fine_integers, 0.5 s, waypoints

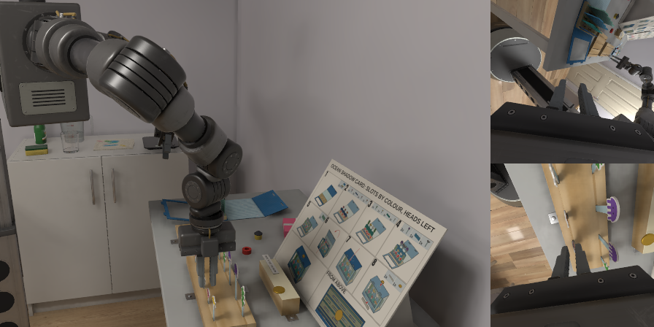R 279 -528 73, 0 1 -100, 97 -24 0, 13. L 442 188 143, -31 -77 -56, 3 -60 80, 25. Base. Camera -68 -1323 602, 46 84 -30, 88 -48 1
27855,-52795,7327,-24733,-19294,-55,1262,44248,18826,14288,21831,-1467,-3676,2459,0,0,0

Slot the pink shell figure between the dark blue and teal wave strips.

27759,-53293,5718,-24708,-19431,-17,1262,44347,18880,14319,21865,-1408,-3740,2459,45,0,-2
